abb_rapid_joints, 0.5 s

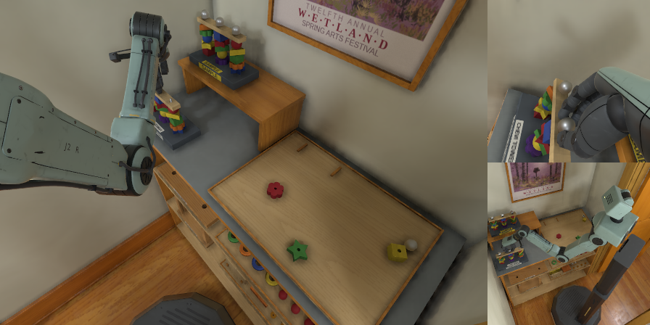R joints -20 23 97 14 -84 -19, 637 276 174, 1 2 -100, 74 67 2, 16, tips 17 39 148, 32 73 150, 7 74 150, -13 49 72. Torso joints 833. Base. Camera 55 -283 678, 59 25 -76, 39 -92 0
MoveAbsJ [-20.2,22.7,96.7,13.8,-83.5,-19.3], vmax, fine, tool0;
g_MoveTo 15.9;
Set_thumb [17.5,38.7,148.2];
Set_index [31.8,73.2,149.8];
Set_middle [7.1,74.2,150.0];
Set_ring [-13.4,48.6,72.5];
Set_torso [832.7];
Set_base [0.0,0.0,0.0];

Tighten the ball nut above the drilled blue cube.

MoveAbsJ [-29.2,20.8,99.6,-13.7,-84.1,18.9], vmax, fine, tool0;
g_MoveTo 0.2;
Set_thumb [24.5,69.0,136.6];
Set_index [28.1,58.1,144.6];
Set_middle [6.6,58.2,142.8];
Set_ring [-13.4,50.4,67.5];
